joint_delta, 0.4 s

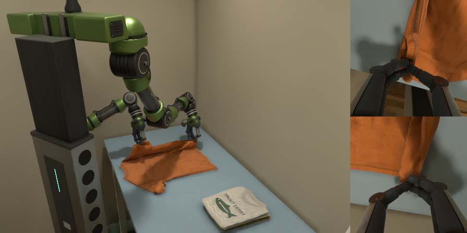R joints -11 28 63 -37 -108 -69, 603 -187 859, -1 0 -100, 30 95 0, 0, tips 0 -4 141, 12 7 144, -12 7 144. L joints -32 -8 119 40 -99 113, 328 -16 919, 0 0 -100, -35 -94 0, 0, tips 0 5 141, 12 -7 144, -12 -7 144. Torso joints 688. Base. Camera -771 -1006 1693, 76 52 -39, 56 -83 -3

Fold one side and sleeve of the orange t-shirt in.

R509485505500509510500t500516491i500485493m500484492 L438482462483589515500t500484491i500515493m500516492 B500500500
